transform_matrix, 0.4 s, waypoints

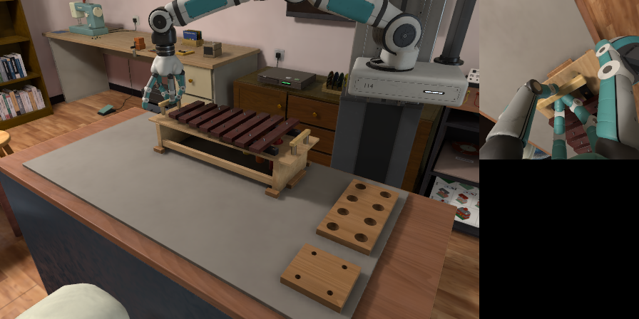R 325 -674 164, 0 0 -100, 24 97 0, 10, tips 0 -15 146, 90 -29 145, 6 10 146, -6 10 146, -89 -29 145. Base. Camera 1286 -54 571, -81 -31 -50, -36 93 0
matrix: -0.971 0.237 -0.001 0.325 0.237 0.971 0.003 -0.674 0.001 0.003 -1.000 0.164; gripper: 0.010; thumb: 0.000 -0.015 0.146; index: 0.090 -0.029 0.145; middle: 0.006 0.010 0.146; ring: -0.006 0.010 0.146; little: -0.089 -0.029 0.145
base: 0.000 0.000 0.000

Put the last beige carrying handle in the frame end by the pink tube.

matrix: -0.971 0.237 -0.001 0.326 0.237 0.971 0.003 -0.673 0.001 0.003 -1.000 0.174; gripper: 0.009; thumb: 0.000 0.012 0.127; index: 0.089 -0.029 0.145; middle: -0.003 -0.013 0.129; ring: 0.003 -0.012 0.129
